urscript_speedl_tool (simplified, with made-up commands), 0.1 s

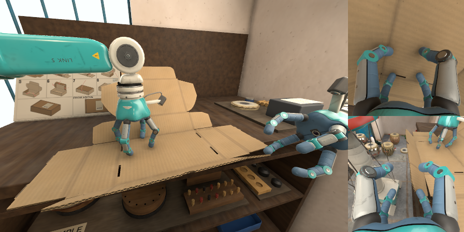R 210 142 200, -92 33 -23, 4 63 77, 67, tips 0 -40 123, 39 0 124, 0 40 123, -40 0 123. L -104 189 298, 0 100 0, 99 0 -14, 66, tips 0 40 123, 40 0 123, 0 -40 123, -40 0 123. Base. Head -5 21. Camera 204, 0 35 94, 100 0 0

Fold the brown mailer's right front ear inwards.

right: speedl(in_tool([0.081, 0.122, -0.035, 0.13, 0.03, 0.01]), a=5)
right: rq_move(120)
right: set_thumb([0.000, 0.000, 0.000])
right: set_index([0.000, 0.000, 0.000])
right: set_middle([0.000, 0.000, 0.000])
right: set_ring([0.000, 0.000, 0.000])
left: speedl(in_tool([0.000, 0.000, 0.000, 0.00, 0.00, 0.00]), a=5)
left: rq_move(126)
left: set_thumb([0.000, 0.000, 0.000])
left: set_index([0.000, 0.000, 0.000])
left: set_middle([0.000, 0.011, -0.008])
left: set_ring([0.000, 0.000, 0.000])
set_base([0.000, 0.000, 0.00])
set_head([0.00, 0.00])
